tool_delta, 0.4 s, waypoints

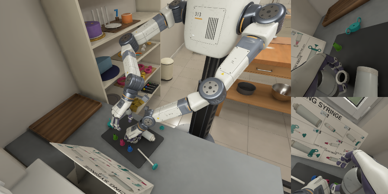R -146 569 484, 0 100 -1, -77 0 -64, 53, tips 15 13 125, 24 81 126, 6 80 125, -10 40 66, -22 39 60. L -116 757 522, 1 100 0, 100 -1 1, 32, tips 15 -23 124, 24 -69 125, 6 -69 125, -10 -43 56, -22 -42 51. Camera 787, -4 64 77, 100 6 0

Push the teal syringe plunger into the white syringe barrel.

R500500500500500500499t500500500i500500500m500501500l500500500 L500500511497500501486t502483496i499510497m500506498r500500500l500500500
